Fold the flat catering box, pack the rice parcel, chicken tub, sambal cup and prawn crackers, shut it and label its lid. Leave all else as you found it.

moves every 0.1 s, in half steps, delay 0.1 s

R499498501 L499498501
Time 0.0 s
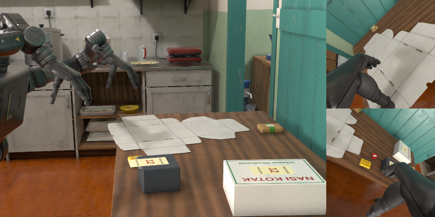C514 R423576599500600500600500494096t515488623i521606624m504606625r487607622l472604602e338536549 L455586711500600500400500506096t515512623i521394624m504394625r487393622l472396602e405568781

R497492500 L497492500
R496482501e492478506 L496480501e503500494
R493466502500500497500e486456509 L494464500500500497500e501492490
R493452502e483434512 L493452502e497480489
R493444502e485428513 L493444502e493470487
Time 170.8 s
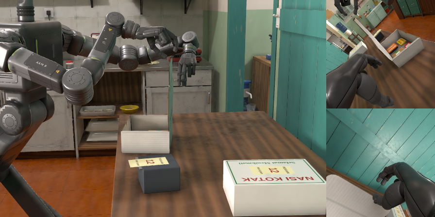C514 R504544658557582496582443494029t515525624i523569625m506569625r490540566l478539560e429565603 L520587728496598480519520596089t515506624i524401625m506401625r490460566l478461559e457563768

R499546499e486526492 L490498404
R499554496e481528490 L490496387
R499546496e484524493 L490496384
L491496388
L488498391
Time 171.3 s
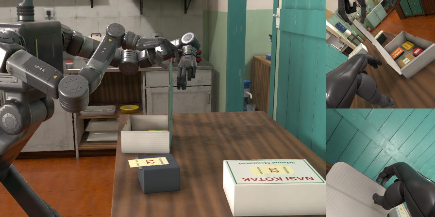C514 R505555658557582496582443494029t515525624i523569625m506569625r490540566l478539560e425571601 L519587704496598480519520596089t515506624i524401625m506401625r490460566l478461559e459566760

R497496500 L487496398
R497498500 L483496408
L478496425
L474498441
L470498451
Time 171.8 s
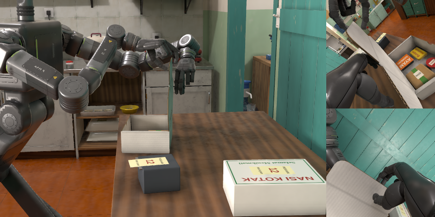C514 R505555658557582496582443494029t515525624i523569625m506569625r490540566l478539560e425571601 L515587682496598480519520596089t515506624i524401625m506401625r490460566l478461559e461568748

L473498462
L483498478
hold
hold
Li500499500
Ri500499500m500499500
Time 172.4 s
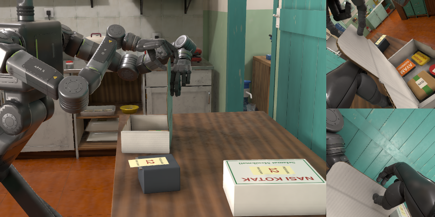C514 R505555658557582496582443494029t515525624i523569625m506569625r490540566l478539560e425571601 L512587676496598480519520596090t515506624i524401625m506401625r490460566l478461559e460571746

Rt500503500i500496500m500496500
hold
Ri500496500m500496500
Rt500502500i500496500m500496500
Rt500502500i500496500m500496500
Rt500503500i500496500m500496500
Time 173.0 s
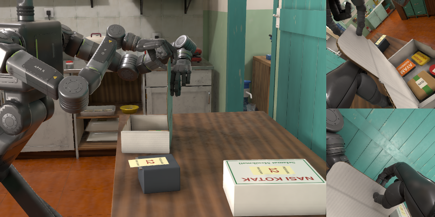C514 R505555658557582496582443494021t515528624i523564625m506563625r490540566l478539560e425571601 L512587676496598480519520596090t515506624i524400625m506401625r490460566l478461559e460571746

Ri500496500m500496500
Rt500503500i500496500m500496500
Rt500499500i500496500m500496500 Li500501500
Ri500496500m500496500
Ri500496500m500496500
